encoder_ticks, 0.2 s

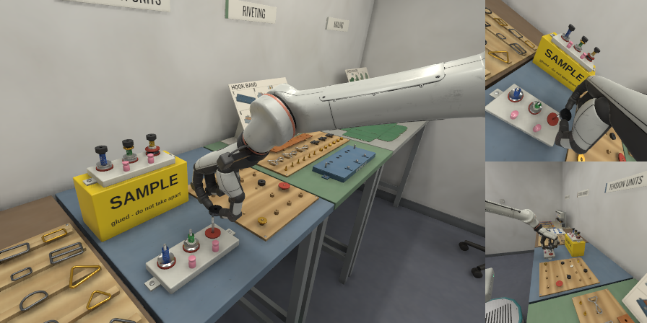R joints 9 0 108 -20 41 3, 630 -86 65, -1 -1 -100, 96 -29 0, 15, tips 24 40 155, 25 89 157, 9 64 89, -14 60 79, -31 60 72. Torso joints 334. Camera 369 363 441, 37 -83 -42, -90 -43 5
2146,2050,3279,1821,2516,2088,15,24,40,155,25,89,157,9,64,89,-14,60,79,-31,60,72,334

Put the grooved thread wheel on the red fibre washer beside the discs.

2139,2052,3277,1822,2513,2097,0,24,44,154,26,85,155,9,64,89,-14,60,79,-31,60,72,334
